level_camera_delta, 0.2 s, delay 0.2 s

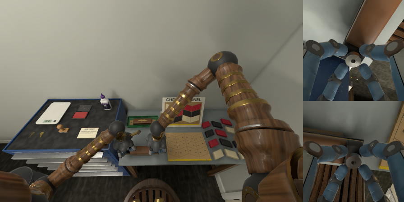R 33 794 281, 0 100 0, 82 0 -58, 38, tips 0 -29 179, 29 0 179, 0 29 179, -29 0 178. L -177 793 277, 1 100 -1, 95 -1 -30, 38, tips 0 29 179, 29 0 178, 0 -29 179, -29 0 179. Base. Camera 886, 0 73 68, 100 0 0

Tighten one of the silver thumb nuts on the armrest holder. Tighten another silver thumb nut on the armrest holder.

R501501499500499500488t500505500i491500500m500493500r509500500 L501500500501499500485t500493500i491500500m500509500r509500500 B500500500
